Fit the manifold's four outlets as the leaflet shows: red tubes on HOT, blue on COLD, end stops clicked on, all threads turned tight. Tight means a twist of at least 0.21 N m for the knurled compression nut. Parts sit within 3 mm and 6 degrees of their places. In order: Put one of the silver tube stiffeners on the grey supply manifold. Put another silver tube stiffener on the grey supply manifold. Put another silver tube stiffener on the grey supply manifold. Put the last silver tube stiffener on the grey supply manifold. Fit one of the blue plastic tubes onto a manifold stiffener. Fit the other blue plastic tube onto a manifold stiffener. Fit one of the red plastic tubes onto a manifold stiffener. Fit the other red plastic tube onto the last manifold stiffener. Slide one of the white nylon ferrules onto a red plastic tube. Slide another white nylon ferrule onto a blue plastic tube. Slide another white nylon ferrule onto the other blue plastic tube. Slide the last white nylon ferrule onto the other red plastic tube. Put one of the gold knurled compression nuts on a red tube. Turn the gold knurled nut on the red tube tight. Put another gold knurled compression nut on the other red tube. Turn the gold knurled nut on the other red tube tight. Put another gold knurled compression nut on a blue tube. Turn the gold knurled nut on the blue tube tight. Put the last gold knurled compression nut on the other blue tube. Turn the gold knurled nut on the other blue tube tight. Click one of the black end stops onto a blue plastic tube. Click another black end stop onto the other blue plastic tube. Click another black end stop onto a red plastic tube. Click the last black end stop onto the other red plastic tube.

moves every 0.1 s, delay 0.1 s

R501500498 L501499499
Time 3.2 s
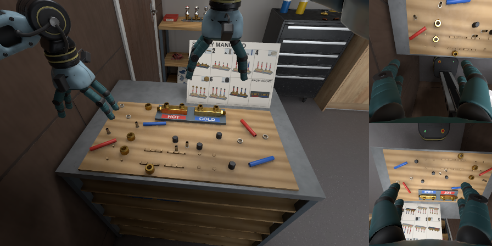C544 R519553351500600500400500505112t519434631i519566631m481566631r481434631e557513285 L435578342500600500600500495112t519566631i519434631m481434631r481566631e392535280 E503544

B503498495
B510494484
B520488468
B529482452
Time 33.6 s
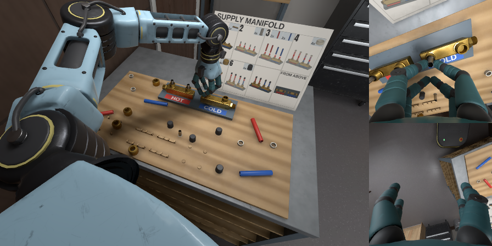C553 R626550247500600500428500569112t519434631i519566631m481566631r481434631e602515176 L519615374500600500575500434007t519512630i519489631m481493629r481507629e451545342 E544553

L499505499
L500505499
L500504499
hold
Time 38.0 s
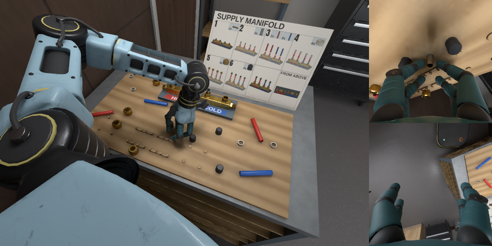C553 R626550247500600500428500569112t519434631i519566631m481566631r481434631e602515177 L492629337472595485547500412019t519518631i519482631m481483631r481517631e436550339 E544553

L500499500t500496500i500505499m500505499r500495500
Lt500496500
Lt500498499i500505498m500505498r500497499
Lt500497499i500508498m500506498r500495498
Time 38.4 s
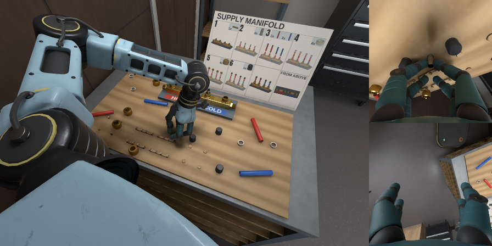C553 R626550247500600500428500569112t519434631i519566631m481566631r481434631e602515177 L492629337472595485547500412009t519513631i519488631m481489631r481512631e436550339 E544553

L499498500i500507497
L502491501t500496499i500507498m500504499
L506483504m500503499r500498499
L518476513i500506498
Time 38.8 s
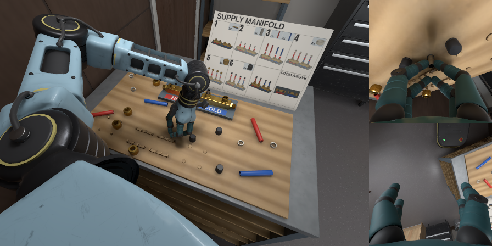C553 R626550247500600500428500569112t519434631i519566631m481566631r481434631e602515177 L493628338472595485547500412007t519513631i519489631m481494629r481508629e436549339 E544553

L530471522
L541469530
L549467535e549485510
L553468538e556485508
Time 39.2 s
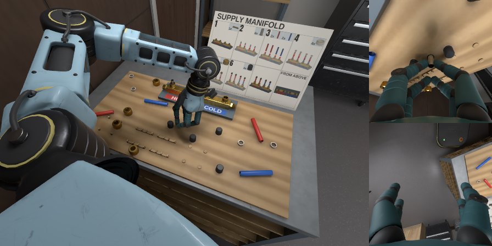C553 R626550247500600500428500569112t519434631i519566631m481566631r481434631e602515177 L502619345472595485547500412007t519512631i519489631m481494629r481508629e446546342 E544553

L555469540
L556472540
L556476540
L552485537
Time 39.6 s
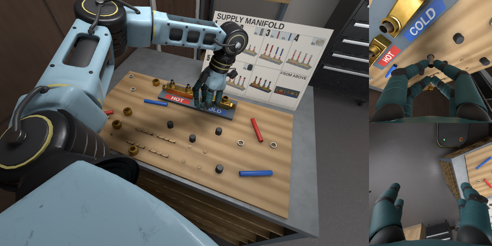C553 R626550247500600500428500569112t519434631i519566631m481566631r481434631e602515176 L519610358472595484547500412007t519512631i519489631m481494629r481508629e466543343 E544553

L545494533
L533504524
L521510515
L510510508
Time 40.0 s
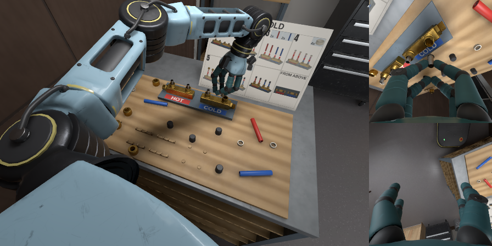C553 R626550247500600500428500569112t519434631i519566631m481566631r481434631e601515176 L532607367472595484548499412007t519512631i519489631m481494629r481508629e480545340 E544553

hold
L500503501
hold
hold
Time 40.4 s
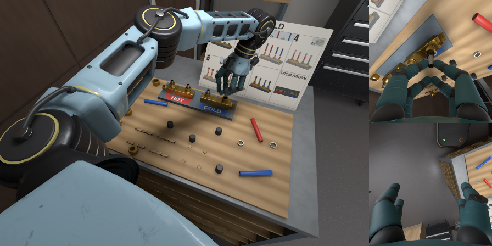C553 R626550246500600500428500569112t519434631i519566631m481566631r481434631e602515176 L535610369472595485547500412007t519512631i519489631m481494629r481508629e485547338 E544553

hold
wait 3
L497500499
hold
hold
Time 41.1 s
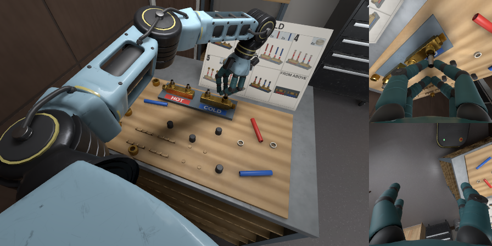C553 R626550247500600500428500569112t519434631i519566631m481566631r481434631e602515176 L535610369472595485547500412007t519512631i519489631m481494629r481508629e485547339 E544553

hold
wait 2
L499501500
L499504500
L499506500
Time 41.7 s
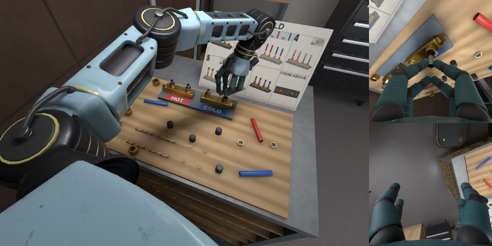C553 R626550247500600500428500569112t519434631i519566631m481566631r481434631e602515176 L535611369472595485547500412007t519512631i519489631m481494629r481508629e485547339 E544553

L499506499
L499505499
L499504499
L498504499
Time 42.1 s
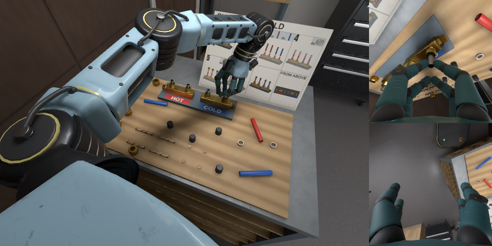C553 R626550247500600500428500569112t519434631i519566631m481566631r481434631e602515176 L535613369472595485547500412007t519512631i519489631m481494629r481508629e485548339 E544553

L498504499
L498504499
L499504499
L499505499
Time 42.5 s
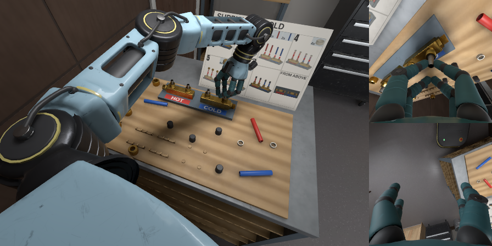C553 R626550247500600500428500569112t519434631i519566631m481566631r481434631e602515176 L535614369472595485547500412007t519512631i519489631m481494629r481508629e485549339 E544553

L499505499
L499505499
L499504500
hold
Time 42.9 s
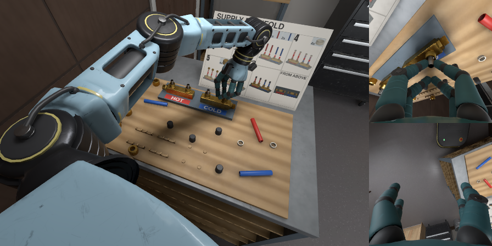C553 R626550247500600500428500569112t519434631i519566631m481566631r481434631e602515176 L535616369472595485547500412007t519512631i519489631m481494629r481508629e485549338 E544553

L498501499
hold
L498500499
hold
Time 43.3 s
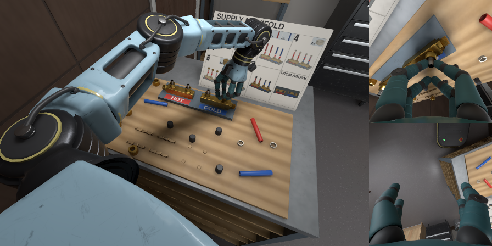C553 R626550247500600500428500569112t519434631i519566631m481566631r481434631e602515176 L535616369472595485547500412007t519512631i519489631m481494629r481508629e485550339 E544553

hold
Li500505498
Lt500499500i500502500m500501500r500499500
Lt500501500i500499500m500499500r500501500
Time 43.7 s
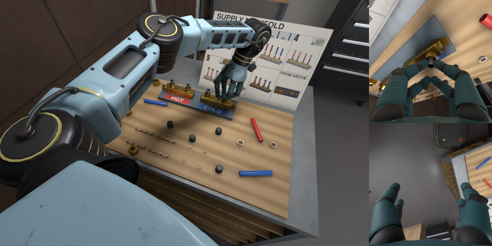C553 R626550247500600500428500569112t519434631i519566631m481566631r481434631e602515176 L535616370472595485547500412007t519512631i519489631m481494629r481508629e485550338 E544553

L499498499t500503500i500497500m500497500r500503500
L497488499500499500500t500505500i500495500m500495500r500505500
L495478500500497500500t500507500i500492500m500489501r500508501
L490470500501492499500t500505500m500489501r500508501
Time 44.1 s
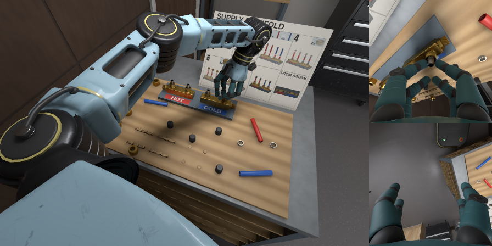C553 R626550247500600500428500569112t519434631i519566631m481566631r481434631e601515176 L535614370472595485548500412017t519518631i519484632m481489630r481513630e484548339 E544553

L485468501501487499500r500506501
L481471502501481498500m500495501r500504501
L477476503501477498500
L475481503502475497500
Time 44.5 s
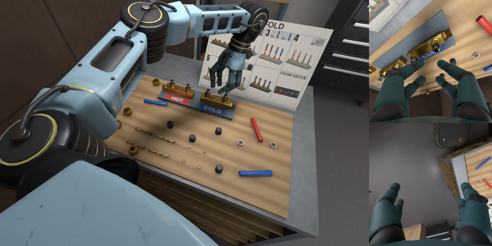C553 R626550247500600500428500569112t519434631i519566631m481566631r481434631e602515176 L531605370476596483560501420024t519520631i519480632m481481631r481519631e479545340 E544553

L473486503502474497500e465492506
L472490503502474498500e464492503
L471494503502473498500
L471497503502473498500
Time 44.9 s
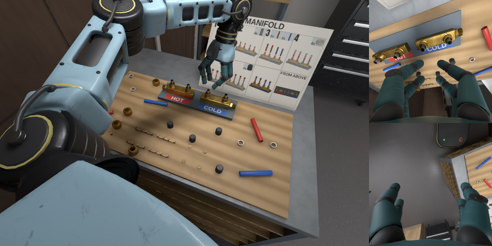C553 R626550247500600500428500569112t519434631i519566631m481566631r481434631e602515176 L523601371484597480580500440024t519520631i519480632m481480631r481519631e467542342 E544553

L471500503502473499500
L471502503503474499500
L471503503503474499500
L472505502503474499500
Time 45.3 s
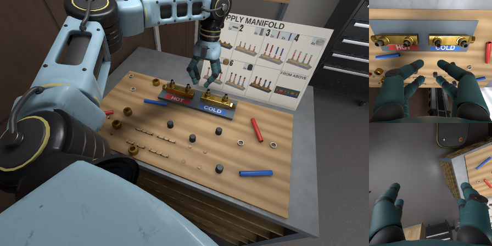C553 R626550247500600500428500569112t519434631i519566631m481566631r481434631e602515176 L513601373493598480595500469024t519520631i519480632m481480631r481519631e452542342 E544553

L472506502503473499500
L472507502503473500500
L472508502503473500500
L473509502503474500500
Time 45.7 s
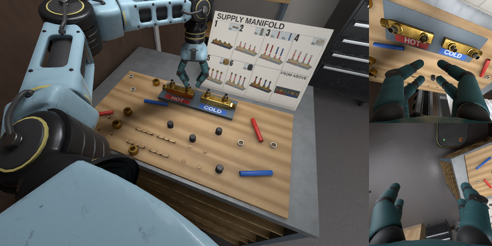C553 R626550247500600500428500569112t519434631i519566631m481566631r481434631e602515176 L505603374500598482600500498024t519520631i519480632m481480631r481519631e442543340 E544553

L473509502503474500500
L474510502503474501500
L474510502503473501500
L474511502503473501500
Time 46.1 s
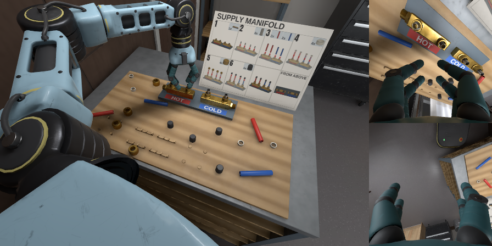C553 R626550247500600500428500569112t519434631i519566631m481566631r481434631e602515176 L498606375503599486597500523024t519520631i519480632m481480631r481519631e435545338 E544553

L475511502503473501500
L475511502503474502500
L475512502503474502500
L475512502503474503500
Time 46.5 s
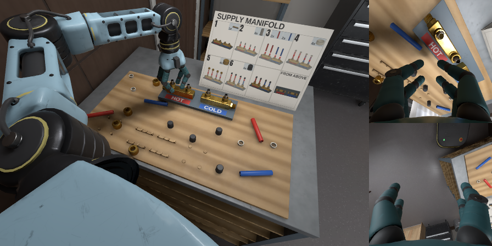C553 R626550247500600500428500569112t519434631i519566631m481566631r481434631e602515176 L490610376506599491586500551024t519520631i519480632m481480631r481519631e427548335 E544553

L476513501503474503500
L476513501503473503500
L476513501502473503500
L476513502502473503500
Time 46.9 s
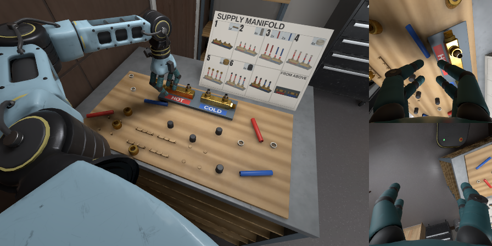C553 R626550247500600500428500569112t519434631i519566631m481566631r481434631e602515176 L481615377504600496565500576024t519520631i519480632m481480631r481519631e420550330 E544553

L477513502502474503500
L476514502502474503500
L475515502502475503500
L474516503501478503500
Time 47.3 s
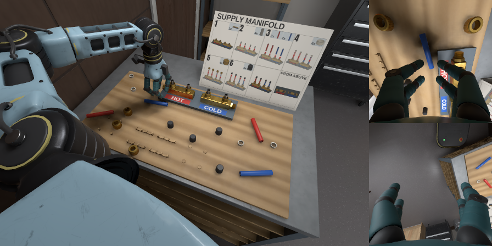C553 R626550247500600500428500569112t519434631i519566631m481566631r481434631e602515177 L474620378502600499541500591024t519520631i519480632m481480631r481519631e417552328 E544553

L473517503501481502500
L475518502501487502500
L479517501501492501500
L487512500
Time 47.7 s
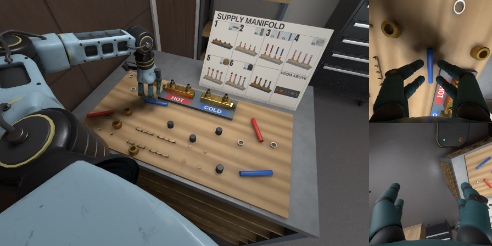C553 R626550247500600500428500569112t519434631i519566631m481566631r481434631e602515177 L466625379500600500524500597024t519520631i519480632m481480631r481519631e414553325 E544553

L493506500
hold
hold
hold
hold
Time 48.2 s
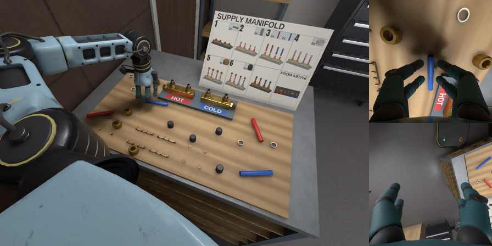C553 R626550247500600500428500569112t519434631i519566631m481566631r481434631e602515177 L464627380500600500523500597024t519520631i519480632m481480631r481519631e414553325 E544553

hold
L501499499
hold
L501499498
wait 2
L500499499
hold
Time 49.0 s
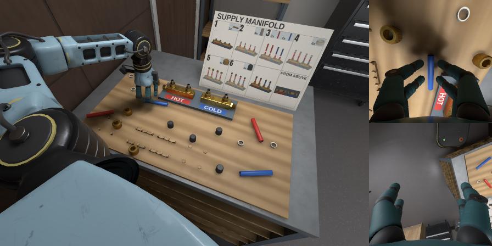C553 R626550247500600500428500569112t519434631i519566631m481566631r481434631e602515177 L465627379500600500523500597024t519520631i519480632m481480631r481519631e414553325 E544553

hold
L500504499
L499509500
L499514500
L499515500
L500513499
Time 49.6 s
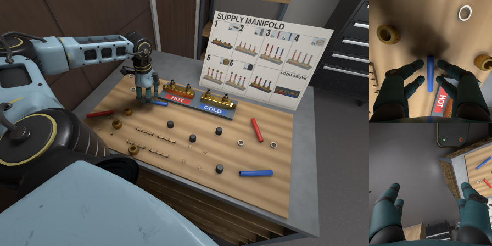C553 R626550247500600500428500569112t519434631i519566631m481566631r481434631e602515177 L464630380500600500523500597024t519520631i519480632m481480631r481519631e415553326 E544553

L500510498
hold
Lr500502500
hold
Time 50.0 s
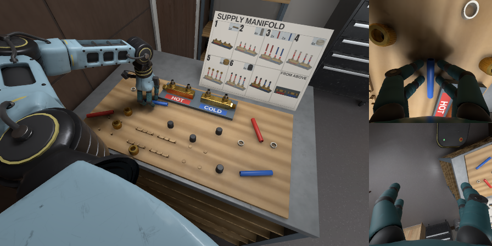C553 R626550247500600500428500569112t519434631i519566631m481566631r481434631e602515177 L464633380500600500523500597024t519520631i519480632m481480631r481518631e415553326 E544553

L500500500
Lr500503501
hold
Lt500495500i500506499m500505500r500498501
Lr500497501
Lt500495500i500506500m500505500r500496501
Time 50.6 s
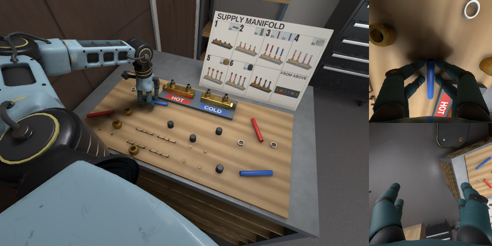C553 R626550247500600500428500569112t519434631i519566631m481566631r481434631e602515177 L465633380500600500523500597017t519517631i519483631m481483631r481516631e415553326 E544553

L500500499500501500500t500495500i500505500m500505500r500496500
Lt500495500i500505500m500505500r500495500
Lt500498499i500504499m500504499r500496499
L500499499500500500500t500494497i500511495m500511495r500489495
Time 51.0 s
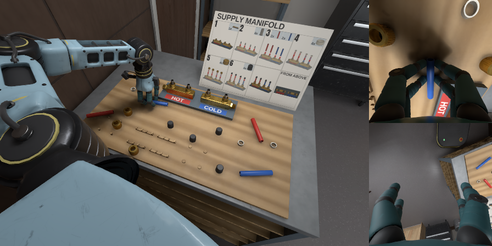C553 R626550247500600500428500569112t519434631i519566631m481566631r481434631e602515177 L465633380500600500524500597012t519514632i519486632m481486632r481514632e415553326 E544553

Lt500489494i500518491m500518491r500482491
L500498499t500488494i500519490m500519490r500480490
L500490498501500499500i500518491m500518491r500481491
L500482498502500497500
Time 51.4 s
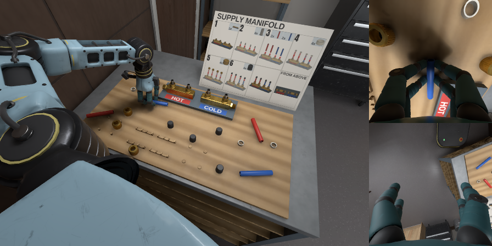C553 R626550247500600500428500569112t519434631i519566631m481566631r481434631e602515176 L465633380500600500524500597010t519513630i519487630m481487631r481513631e415553326 E544553

L501474498505501493500t500489496
L502471498508503489500
L504471498512506486500
L506473498515509484500
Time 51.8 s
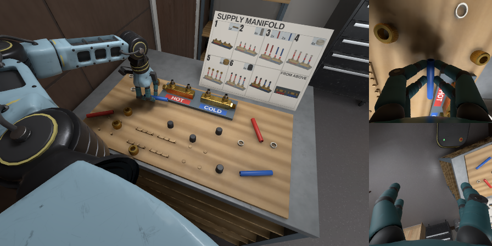C553 R626550247500600500428500569112t519434631i519566631m481566631r481434631e602515176 L465626379508600506525492596010t519513630i519487630m481487631r481513631e411553322 E544553

L507476498517512485500
L508478499518513486500
L509480499519514488500e484508474
L510481499520514489500e485510473
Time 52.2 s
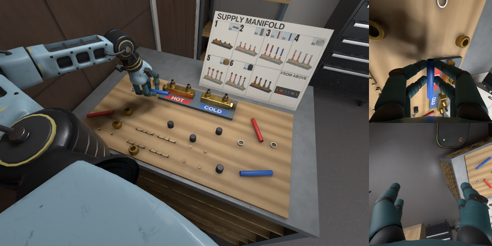C553 R626550247500600500428500569112t519434631i519566631m481566631r481434631e602515177 L468618380525594521534471589010t519513630i519487630m481487631r481513631e404555313 E544553

L511481499520514491500
L512481499520515492500
L514481499521515493500
L515481499521515494500
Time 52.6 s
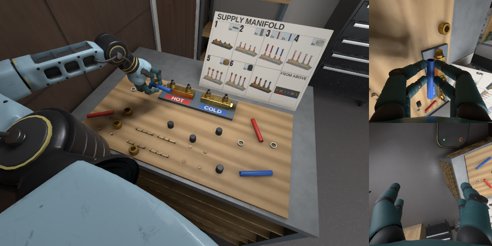C553 R626550247500600500428500569112t519434631i519566631m481566631r481434631e602515177 L472612380539585536543449574010t519513630i519487630m481487631r481513631e399558305 E544553

L516482498521515495500
L518482498521515496500
L519483498521516496500
L519483498521516497500
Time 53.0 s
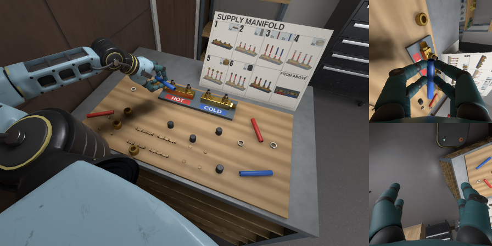C553 R626550247500600500428500569112t519434631i519566631m481566631r481434631e602515177 L478606381549573547551432553010t519513630i519487630m481487631r481513631e397559300 E544553

L520484498521516498500
L521485498522515499500e499504497
L522486497522515499500e500504499
L522487497522515499500e501504501
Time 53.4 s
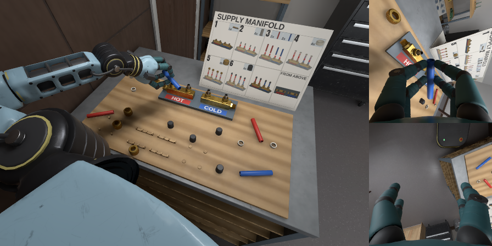C553 R626550247500600500428500569112t519434631i519566631m481566631r481434631e602515177 L485601380559561553557422526010t519513630i519487630m481487631r481513631e397559299 E544553

L523488497521516500500e502503504
L524489497521516500500e503501507
L524490496521515501500e503497509
L524490496522515501500e504495511
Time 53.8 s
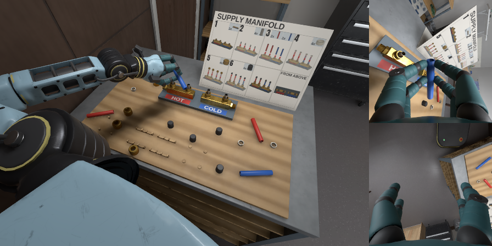C553 R626550247500600500428500569112t519434631i519566631m481566631r481434631e602515177 L492597380569548554559419498010t519513630i519487630m481487631r481513631e397560299 E544553

L524491495522515501500e505496512
L524492495522515501500
L525493495522515501500
L525494495522515501500
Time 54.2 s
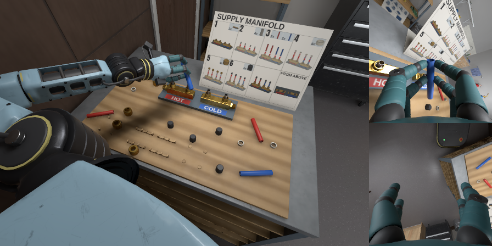C553 R626550247500600500428500569112t519434631i519566631m481566631r481434631e602515177 L500595379577537553557424469010t519513630i519487630m481487631r481513631e398559303 E544553

L525494495522514500500
L525495495522514501500
L524495494522514500500
L524497494522514501500
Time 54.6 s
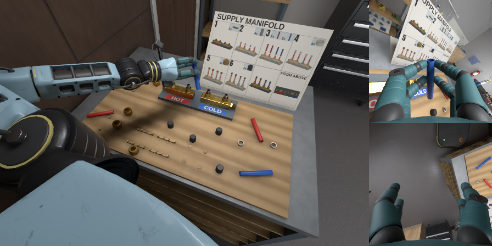C553 R626550247500600500428500569112t519434631i519566631m481566631r481434631e602515177 L508593378584525547551435443010t519513630i519487630m481487631r481513631e401558308 E544553

L524498494522513500500
L524499494523513500500
L524499494523513500500
L523500493523513500500
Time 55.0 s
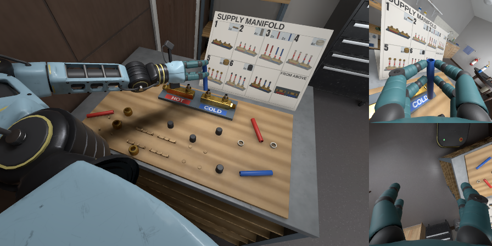C553 R626550247500600500428500569112t519434631i519566631m481566631r481434631e602515177 L516592376591515539541452423010t519513630i519487630m481487631r481513631e405557315 E544553

L523500493523512500500
L523501493523512499500
L524502494523512499500
L525503494523512499500
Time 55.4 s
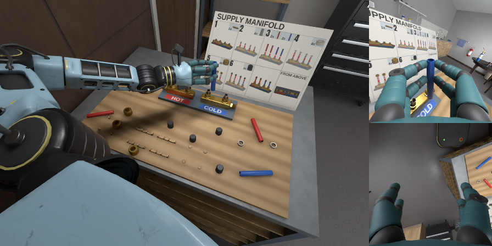C553 R626550247500600500428500569112t519434631i519566631m481566631r481434631e602515177 L525592374596505527528476407010t519513630i519487630m481487631r481513631e413555324 E544553

Re500500502 L527505494521512499500e529499524
L528506493518511500500
L526508494512509500500
L522508495508507501500
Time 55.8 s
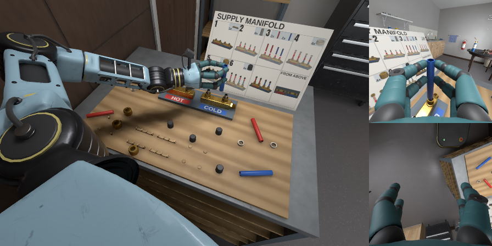C553 R626550247500600500428500569112t519434631i519566631m481566631r481434631e602515176 L534594372599500515515496401010t519513630i519487630m481487631r481513631e422554331 E544553

L514507497
hold
hold
hold
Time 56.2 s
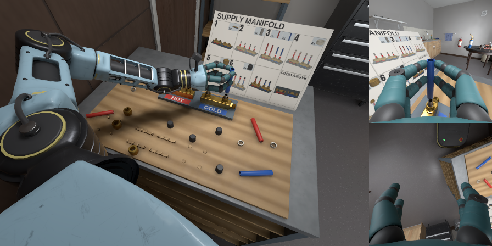C553 R626550247500600500428500569112t519434631i519566631m481566631r481434631e602515176 L537596371599500512512500401010t519513630i519487630m481487631r481513631e425555333 E544553

hold
L500502498
L500504498499500501500
L500506499
L500506499
